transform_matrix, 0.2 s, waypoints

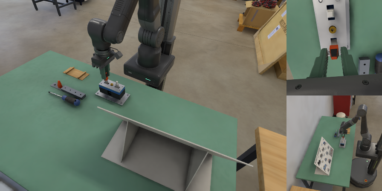R 391 -83 130, 0 -1 -100, 100 4 0, 22. Base. Camera 852 330 612, -64 -28 -71, -46 88 7
matrix: -0.040 0.999 0.005 0.391 0.999 0.040 -0.006 -0.083 -0.006 0.005 -1.000 0.130; gripper: 0.022
base: 0.000 0.000 0.000

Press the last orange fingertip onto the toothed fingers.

matrix: -0.101 0.995 0.006 0.394 0.995 0.101 -0.005 -0.092 -0.006 0.006 -1.000 0.160
